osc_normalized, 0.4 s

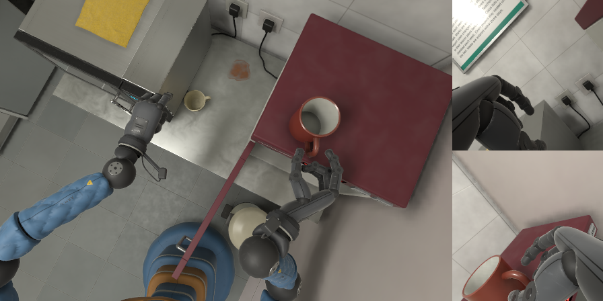R 654 -332 1349, 95 5 -29, 4 -100 -2, 20, tips 21 18 124, 26 75 125, 6 35 96, -12 37 101. L 765 27 1177, 58 -9 -81, -79 18 -59, 20, tips 21 -18 124, 26 -75 125, 6 -35 96, -12 -36 101. Camera 587 -163 1896, 11 1 -99, 12 -99 0

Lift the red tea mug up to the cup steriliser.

[0.015, 0.010, 0.000, 0.000, 0.000, 0.000, 0.57, 0.000, 0.000, 0.000, 0.000, 0.000, 0.000, 0.000, 0.000, 0.000, 0.000, 0.000, 0.000, 0.000, 0.001, 0.000, 0.000, 0.000, 0.000, 0.57, 0.000, 0.000, 0.000, 0.000, 0.000, 0.000, 0.000, 0.000, 0.000, 0.000, 0.000, 0.000]
